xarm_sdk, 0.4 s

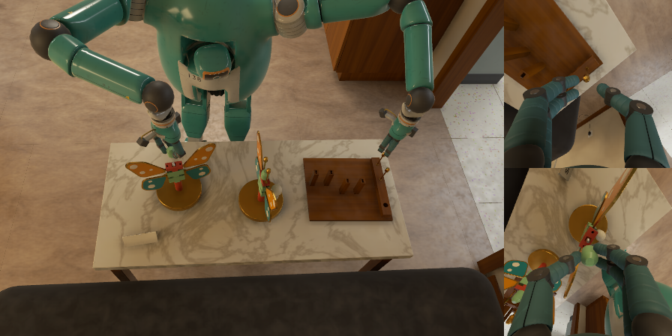R 441 -70 247, -1 1 -100, -64 -77 0, 16, tips 0 -17 145, 12 16 147, -12 17 146. L 289 605 146, 0 0 -100, -78 62 0, 26, tips 0 22 145, 12 -21 146, -12 -21 147. Base. Camera 1024 142 1193, -50 2 -86, -7 100 6
right.set_servo_cartesian([441.2, -69.7, 247.4, -179.9, 0.5, -39.6])
right.set_gripper_position(108)
right.move_thumb(0.0, -16.8, 145.0)
right.move_index(11.5, 15.9, 146.6)
right.move_middle(-11.5, 16.8, 146.0)
left.set_servo_cartesian([288.9, 604.8, 145.7, -179.9, -0.1, -128.7])
left.set_gripper_position(172)
left.move_thumb(0.0, 21.7, 145.1)
left.move_index(11.5, -20.7, 146.2)
left.move_middle(-11.5, -21.1, 146.6)
base.move(0.0, 0.0, 0.0)

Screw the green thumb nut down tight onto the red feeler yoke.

right.set_servo_cartesian([442.7, -69.9, 219.7, -179.6, -0.1, -39.1])
right.set_gripper_position(7)
right.move_thumb(0.0, -10.4, 142.7)
right.move_index(11.5, 9.8, 144.5)
right.move_middle(-11.5, 11.8, 144.2)
left.set_servo_cartesian([289.0, 604.9, 146.3, -179.9, -0.1, -128.7])
left.move_index(11.5, -20.1, 146.3)
left.move_middle(-11.5, -21.3, 146.6)
base.move(-0.2, 0.1, 0.0)
